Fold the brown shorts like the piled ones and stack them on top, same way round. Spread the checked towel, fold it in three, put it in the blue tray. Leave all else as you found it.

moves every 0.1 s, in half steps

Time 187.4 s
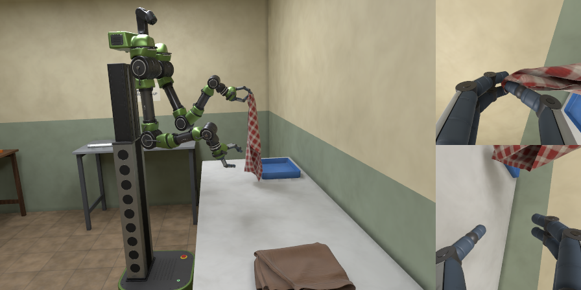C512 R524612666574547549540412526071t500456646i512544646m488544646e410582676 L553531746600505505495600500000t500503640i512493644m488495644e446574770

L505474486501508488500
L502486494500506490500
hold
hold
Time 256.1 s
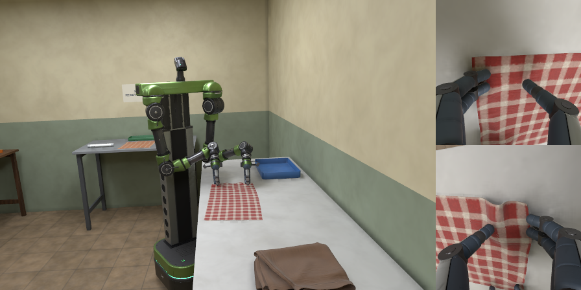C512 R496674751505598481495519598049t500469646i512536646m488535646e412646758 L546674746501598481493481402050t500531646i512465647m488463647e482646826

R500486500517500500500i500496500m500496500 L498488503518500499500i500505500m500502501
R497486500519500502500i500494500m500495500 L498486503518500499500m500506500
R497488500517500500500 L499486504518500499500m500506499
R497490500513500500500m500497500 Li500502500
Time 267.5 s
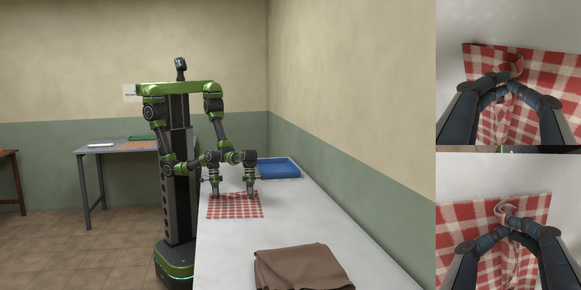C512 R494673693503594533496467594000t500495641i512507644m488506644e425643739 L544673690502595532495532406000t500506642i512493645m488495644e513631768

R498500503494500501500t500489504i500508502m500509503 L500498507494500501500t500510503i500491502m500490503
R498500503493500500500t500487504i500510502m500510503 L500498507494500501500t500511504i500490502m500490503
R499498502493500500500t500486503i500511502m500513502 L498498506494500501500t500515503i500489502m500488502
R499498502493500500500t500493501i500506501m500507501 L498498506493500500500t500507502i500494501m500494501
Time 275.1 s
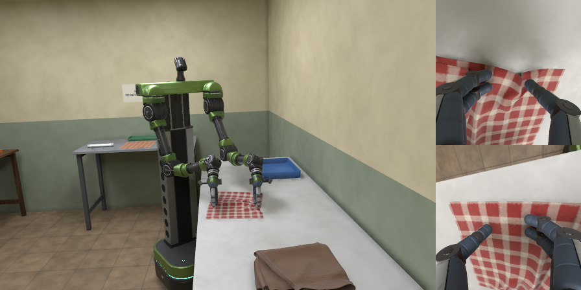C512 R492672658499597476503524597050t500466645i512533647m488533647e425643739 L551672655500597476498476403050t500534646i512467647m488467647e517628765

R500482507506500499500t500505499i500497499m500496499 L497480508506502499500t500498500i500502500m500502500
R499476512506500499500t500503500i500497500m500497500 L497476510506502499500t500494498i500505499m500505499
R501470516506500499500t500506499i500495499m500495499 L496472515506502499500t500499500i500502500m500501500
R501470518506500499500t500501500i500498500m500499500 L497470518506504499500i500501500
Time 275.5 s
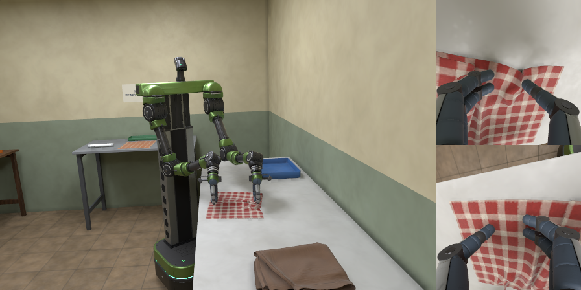C512 R492668660500598480503520598041t500471645i512529646m488529646e426642738 L551668657500598480497480402042t500530645i512470646m488470646e517628764

R500472520506500499500t500504500i500497500m500497500 L497472520506504499500t500497500i500502500m500502500
R501478521506502499500t500500501m500499501 L496476522506504499500t500498500
R502482527507502500500t500504500i500497500m500497500 L495482524506504499500t500494499i500505499m500505499
R503486532t500501500m500498500 L494486528506504499500t500499500i500503500m500503500
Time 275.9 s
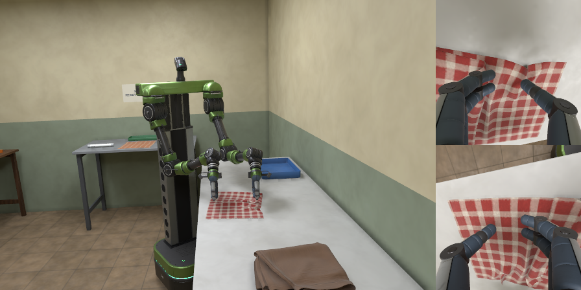C512 R492664664500599483504517599037t500473645i512527646m488527647e427642738 L550665660500599483494483402037t500527645i512473646m488473646e517629765

R503490542507502500500t500505499i500497500m500496499 L493488532507504500500t500496500i500503500m500503500
R506492552507502500500t500501500m500498500 L493490540507504500500t500491498i500507499m500507499
R508490559507502500500t500503500m500497500 L492490544507504500500t500498500i500501500m500502500
R510492566506502499500t500509498i500494499m500493499 L491490548506504499500t500492498i500507499m500507499
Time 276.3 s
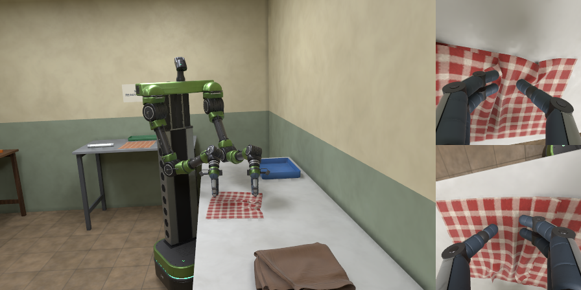C512 R493663673499599487505513599032t500476645i512524646m488524646e427642740 L549663667499599487492487401027t500521644i512477646m488477646e516631768

R511492568506502499500t500502500i500499500m500498500 L490492550506506499500t500501501i500500501m500500501
R511492571507502500500t500508498i500493499m500493499 L490492550506506499500t500495499i500504499m500504499
R511492568507504500500t500499501i500501501m500500501 L489494547508506499500t500501501i500500501m500500501
R509494564507504500500t500505499i500496499m500496499 L492494544508504499500t500495499i500504499m500505499
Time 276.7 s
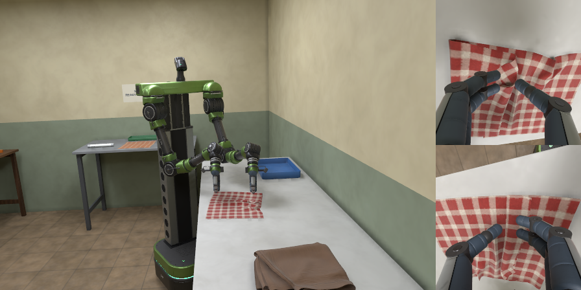C512 R495662685499600491507509599021t500481644i512521646m488519646e426643743 L547662676499600491488491401022t500519644i512479646m488480646e515634773

R509496557508502499500t500497502i500499501m500500501 L493494540508504499500t500501501i500500501m500500501
R508496549508502499500t500502500i500497500m500497500 L495494534507504500500t500494499i500505499m500506499
R505496536t500498501i500499501m500499501 L493496525506506499500t500501501i500500501m500500501
R503498525506502499500t500505499i500497499m500496499 L497498518506504499500t500494498i500506498m500506498
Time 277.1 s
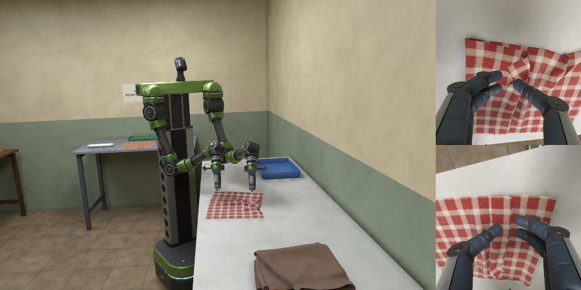C512 R497661693500600495508505600019t500482645i512519646m488518646e426643745 L546661681500600495485495401016t500516644i512482646m488483646e514635775

R502498514t500511496i500492497m500492497 L497498510t500503502i500500501m500499501
Rt500499500i500500501m500501500 L499498504503502500500
Rt500496501i500502501
Rt500493503i500504502
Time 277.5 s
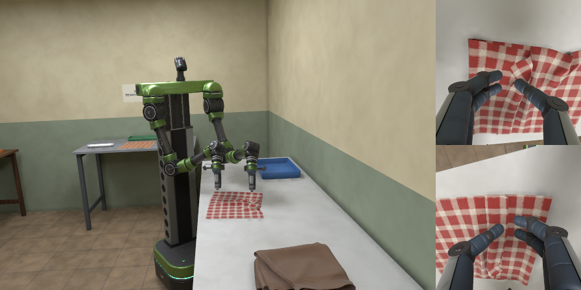C512 R497661695500600496509504600015t500484644i512516646m488516646e427643745 L546661682500600496484496401018t500518646i512482647m488483647e514635775

Lt500501500
Ri500500501
R499502502500502500500 L497502500500496500500
R498506503502506501500t500501500i500499500 L497506500500492500500t500499500i500501500
R498514503503506500500m500499501 L496514499500488500500
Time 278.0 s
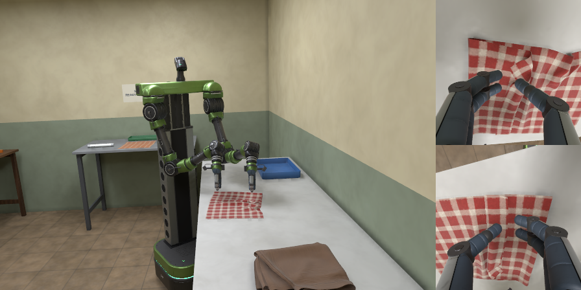C512 R497662695500600496510504599020t500481646i512518647m488518646e427643745 L546662682500600497486497401019t500519646i512482647m488483647e514635775

R498520503501506498500m500501501 L496518499500488500500m500501500
R496526505501506498500m500499500 L496524499503488500500
R498528506500508500500t500501500i500499500 L496526499503490500500i500501500
R498528506500508500500m500498500 L496528499501490498500
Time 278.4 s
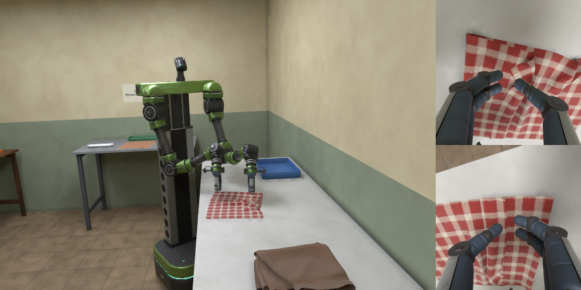C512 R497665695500600497513503599018t500482646i512517647m488518647e426643746 L546665682500600498493498400017t500518646i512483647m488483647e513636776

R499528504500508500500m500499500 L496530499500488500500t500499500m500501500
R499526504501506498500m500499500 L496528499500488500500
R499524504503506500500 L497524500500490500500
R498520503 L497518500500492500500
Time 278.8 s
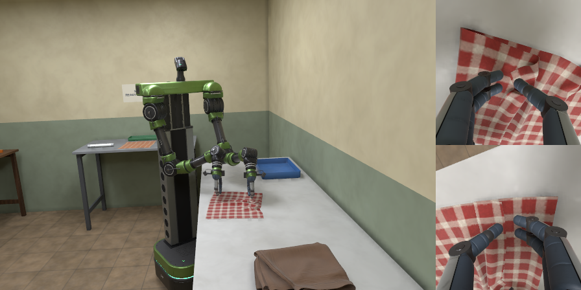C512 R497670696500600498518502598017t500483646i512516647m488517647e425644746 L545671681500600498500498400016t500517646i512484647m488484647e512637777

R499516502 L499516502
R499514502 L500514500501498498500
R499514502 L500514500
R499514502501500498500 L497512500
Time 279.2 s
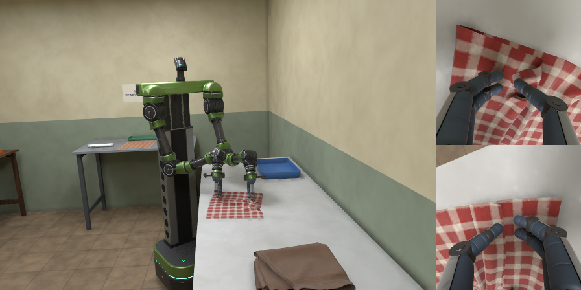C512 R497674696500600499519501598017t500483646i512516647m488517647e424644746 L546674681500600499502499400016t500517646i512484647m488484647e511637777

R497512500 L497510500502500501500
R498508499 L497508500
R500504500
R499502502502500501500
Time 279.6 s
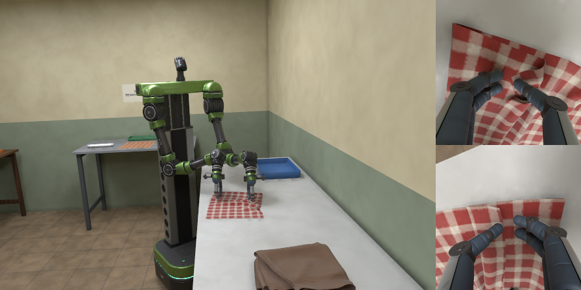C512 R497676696500600499519501598016t500483645i512516647m488517647e424644747 L545676681500600499502499400015t500517646i512484647m488484647e512637777

R499502502 L499502502
L499502504
R498502503500498500500 L498502509501498498500
R495502504501494498500 L498500513501496498500t500501500
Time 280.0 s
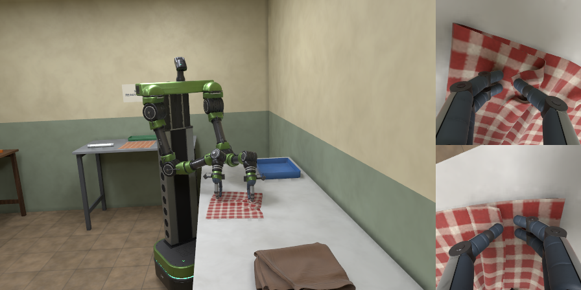C512 R497676696500600500519500598016t500483645i512516647m488517647e424644746 L545676681500600499502499400015t500517646i512484646m488485647e511637777

R494502505501492498500t500499500 L498500516500494500500m500499500
R494502505500492500500 L498500519500492500500
R492502507500492500500 L499500522500492500500
R492502507500492500500 L497500523500490500500
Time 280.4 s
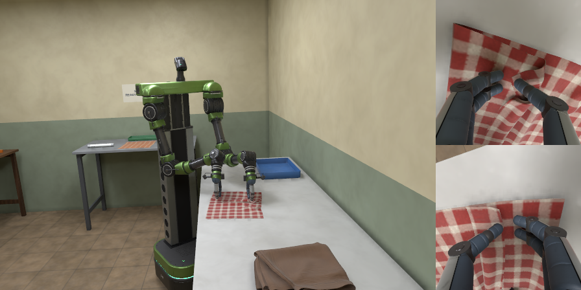C512 R496676697500600500514500599016t500483645i512516647m488516647e422644747 L545676684500600499507499400016t500518646i512484646m488484646e510638780

R492502507500490500500 L496500522500490500500
R492502507500490500500t500500501 L496500522502490501500
R491502508500490500500 L496500525502490501500
R491502508502490501500 L496500525500490500500t500499500
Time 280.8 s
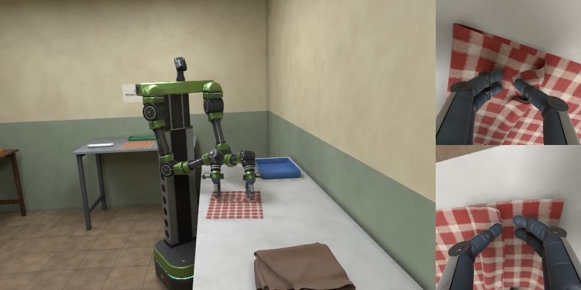C512 R495676697501600499508501600017t500483646i512516647m488516647e420645748 L545676688500600500513500401016t500518646i512484646m488484646e509640783

R491502508502490501500 L496500525501490498500
R491502508502490501500 L496500522501492498500
R491502508500492500500 L496500522500492500500
R492502507500492500500 L494500521500492500500
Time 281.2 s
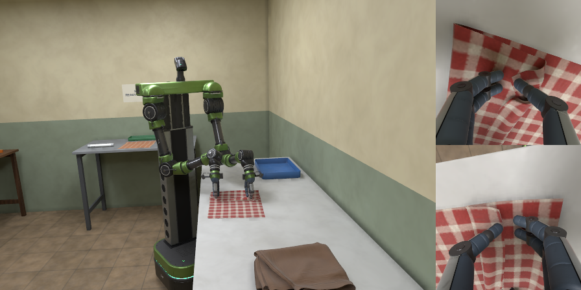C512 R494676698500600500503500600017t500483646i512516647m488516647e418645749 L544676691500600500518500402016t500517646i512484646m488484646e508641786

R492504507500492500500 L495500519500492500500
L495500516500494500500
R495502506502494501500 L496500512500496500500
R496502505
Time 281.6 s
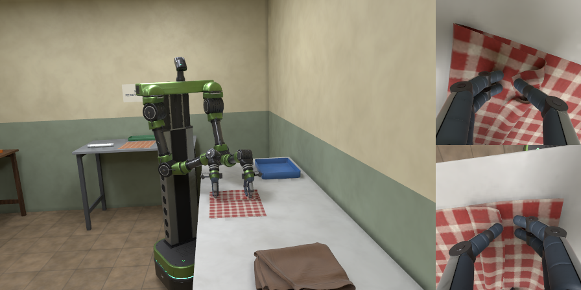C512 R493676699500600499499501600017t500483646i512516647m488516647e417646749 L544676695500600499522499403016t500517646i512484646m488484646e506642789

Rt500501500 L499500504
Rt500501499
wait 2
R498502499t500497500i500503500m500502500 L498500499t500502500i500497500m500497500
R498502496t500495500i500505500m500504500 L500502497502500501500t500504499i500495500m500495500
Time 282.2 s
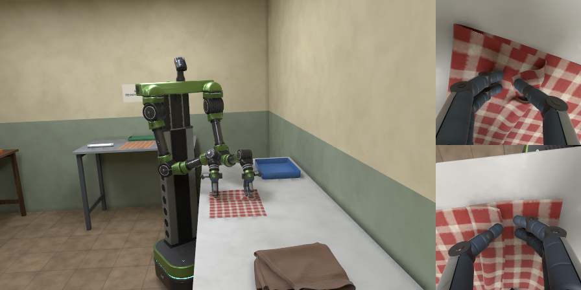C512 R493676699500600500498500600016t500483645i512516647m488517647e417646749 L544676695500600500522500403016t500517645i512484646m488484646e506642789

R499502494t500493500i500507500m500505500 L499502494t500506499i500493500m500493500
R499502494501500498500t500493501i500507500 L500500493t500506500i500493500m500493500
R498502493t500491501i500509500m500506500 L500500493503500500500t500509501i500491501m500491501
R498502493503502500500t500490501i500509500m500507500 L500500493t500510501i500490501m500490501
